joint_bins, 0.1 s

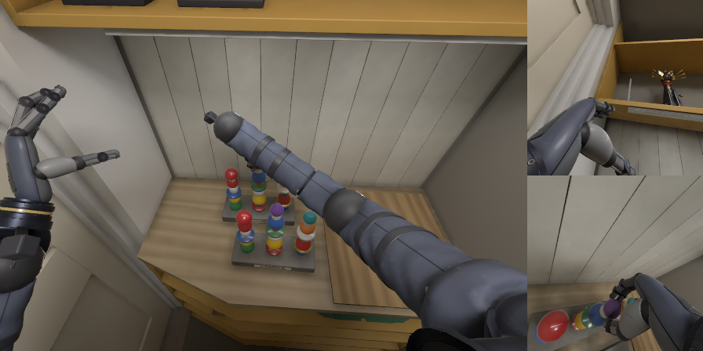R joints 53 6 -46 71 2 -108 87, 645 -135 269, 0 0 -100, 54 -84 0, 34, tips 14 22 124, 24 71 125, 6 70 125, -10 42 56, -22 42 51. L joints 4 34 -4 132 -11 -10 89, 517 184 553, 72 -69 -3, -41 -39 -82, 96, tips 15 12 123, 21 -106 124, 4 -106 125, -13 -107 122, -28 -104 102. Torso joints 896. Camera 127 -18 787, 66 -17 -73, -25 -97 0

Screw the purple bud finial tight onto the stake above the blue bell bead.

125 141 124 143 142 146 103 104 128 127 128 128 128 128 128 129 128 128 128 128 128 128 128 128 128 128 128 128 129 128 255 128 128 128 128 128 128 128 128 128 128 128 128 128 128 128 128
